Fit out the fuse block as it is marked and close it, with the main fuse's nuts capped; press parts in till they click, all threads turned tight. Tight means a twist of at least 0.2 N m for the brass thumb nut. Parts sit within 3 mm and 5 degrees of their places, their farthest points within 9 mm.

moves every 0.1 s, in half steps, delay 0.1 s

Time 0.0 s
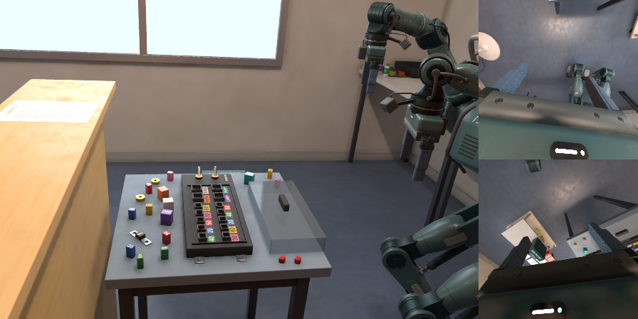C524 R605572557500600500486500401110e664533601 L603590453500600500516500599110e671550425

hold
B502500503
B509500510
B519500520
B528501530
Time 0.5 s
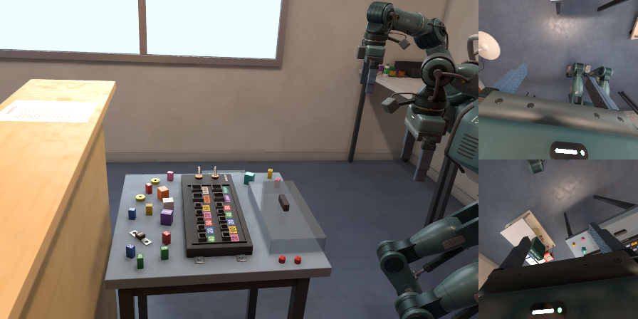C524 R603571555499600500488499401110e662533601 L603590451500600500514500599110e671550425

B537502540
B545503549
B552503557
B557503563
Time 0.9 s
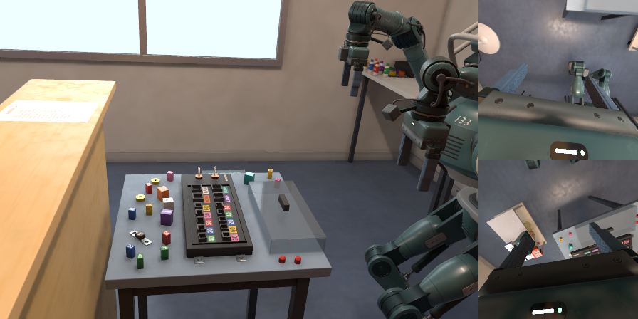C524 R588572545499600499498499400110e641533596 L599590441500600500503500600110e669550422

B563504569
B567505574
B571506577
B571506577
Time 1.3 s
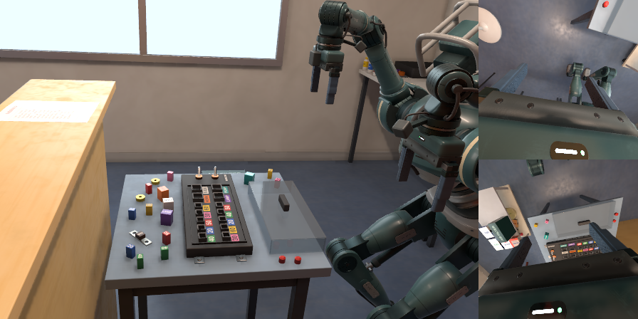C524 R560572517500600499520500402110e605533581 L593590418500600500481500598110e668550416

B572506580
B570506578
B568506575
B564505571
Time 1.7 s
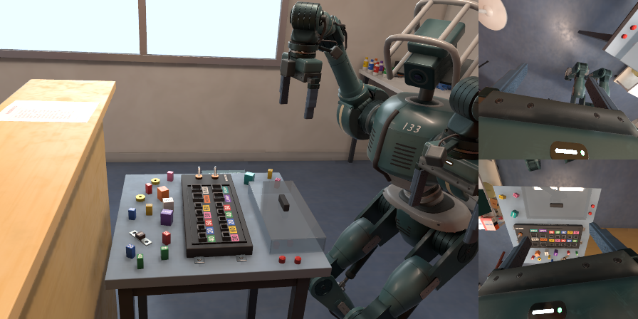C524 R539572483500600500542500409110e568533556 L594590394500600500459500591110e667550409

B560504566
B555503560
B548503552
B540502544
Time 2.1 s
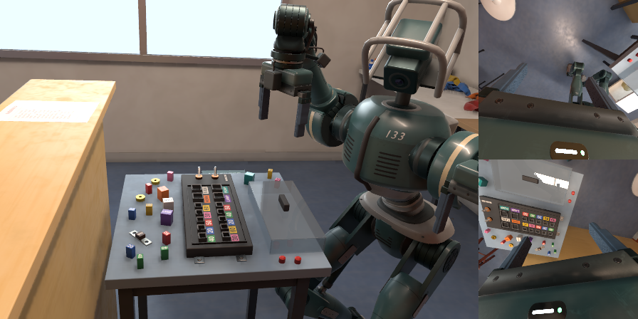C524 R528572451500600500559500419110e542533528 L599590375500600500442500582110e667550403

B531501535
B523501525
B513500515
hold
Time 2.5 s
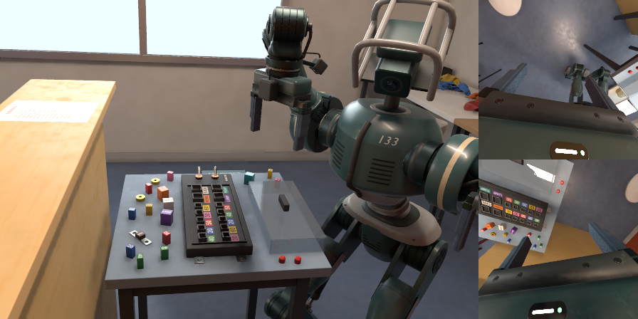C524 R524572436500600500566500425110e530533510 L602590367500600500435500576110e668550400

hold
hold
hold
hold
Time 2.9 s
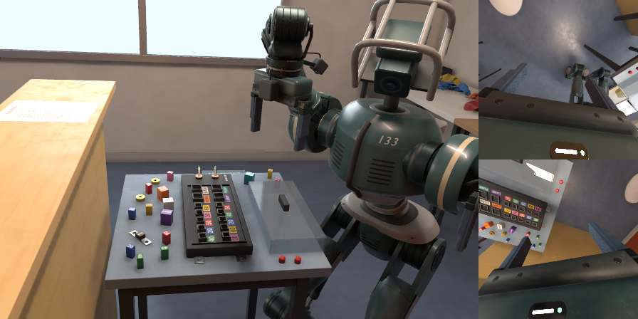C524 R525572435500600499566500425110e529533509 L603590366500600500435500576110e668550400

hold
R482500509500506500460
R461502521500514500460
R439502534500518500460
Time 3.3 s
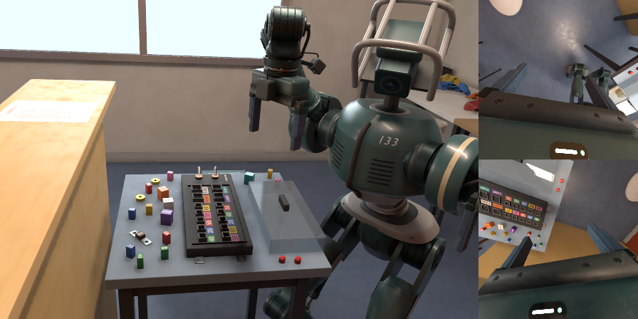C524 R523572436500600499565500424106e528533509 L603590366500600500435500576110e668550400

R425502542500516500460
R413506547500516500460
R406510551500516500460
R404512551502516500460
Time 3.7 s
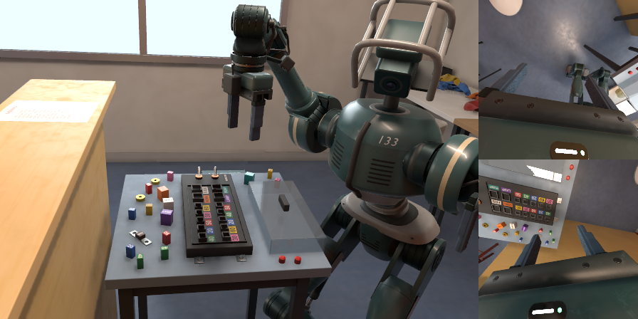C524 R506573445500600499554499416065e521534517 L603590366500600500435500576110e668550400

R404516551502516500500
R404520551500518500500
R404524553500518500500e453530535
R406528551500516500500e455534529
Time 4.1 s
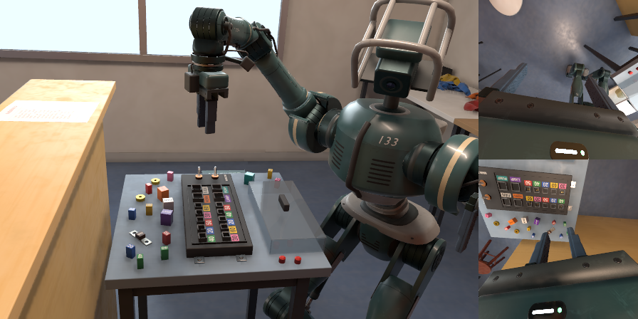C524 R486576456500600499543499410030e512538524 L603590366500600500435500576110e668550400

R408534549500516502500
R413538547500516502500
R415544547502516500500e461540519
R417554546502518500500
